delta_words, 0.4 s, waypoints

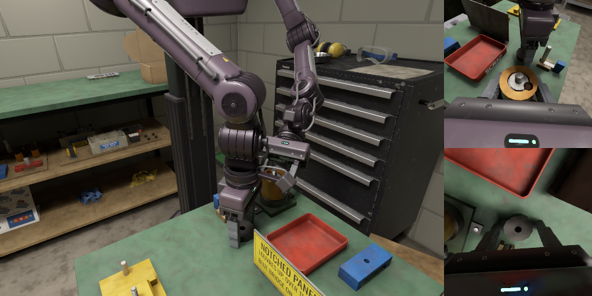R 26 405 431, 0 100 0, -43 0 -90, 70. L 101 361 519, -43 55 -72, -86 0 52, 57. Base. Camera 1197, -2 44 90, 100 4 0

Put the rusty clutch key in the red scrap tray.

R up 6 away 1 tipaway 0 open 1 L up 4 away 1 tipaway 0 close 10 B500500500
